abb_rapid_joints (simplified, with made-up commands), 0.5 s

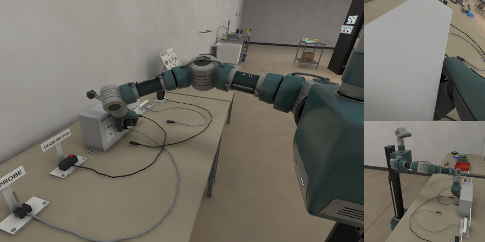R joints 95 19 -114 56 72 -90 134, 706 -215 44, 19 -1 -98, -3 -100 0, 0, tips 15 38 105, 18 62 109, 7 45 63, -10 42 56, -22 41 50. Torso joints 644. Base. Camera 258 410 478, 25 -85 -46, -95 -30 3
MoveAbsJ [95.0,19.1,-114.3,55.8,71.6,-90.3,133.8], v10, fine, tool0;
g_MoveTo 0.3;
Set_thumb [14.7,38.4,104.6];
Set_index [17.6,62.1,109.2];
Set_middle [6.6,45.2,63.0];
Set_ring [-10.3,42.2,56.1];
Set_little [-21.9,41.5,50.5];
Set_torso [644.0];
Set_base [0.0,0.0,0.0];

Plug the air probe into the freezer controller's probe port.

MoveAbsJ [95.5,19.9,-114.2,57.3,71.6,-90.5,134.0], v20, fine, tool0;
g_MoveTo 14.2;
Set_thumb [16.7,27.8,106.5];
Set_index [17.5,69.5,107.8];
Set_middle [6.6,45.2,68.9];
Set_ring [-10.3,41.2,60.1];
Set_little [-20.9,39.5,55.5];
Set_base [0.2,0.1,0.0];
